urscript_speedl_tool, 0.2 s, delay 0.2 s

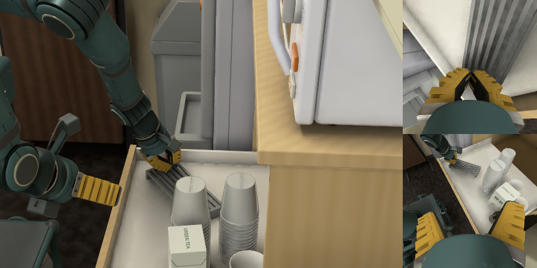R -185 611 839, 37 67 64, 90 -8 -44, 87. L -70 828 1245, 38 89 26, -73 46 -50, 0. Camera 871, 0 52 86, 100 -1 0

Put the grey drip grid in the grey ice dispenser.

speedl(in_tool([0.000, 0.000, 0.000, 0.00, 0.00, 0.00]), a=5) # right
rq_move(1) # right
speedl(in_tool([-0.037, 0.007, -0.004, 0.00, -0.31, -0.59]), a=5) # left
rq_move(255) # left
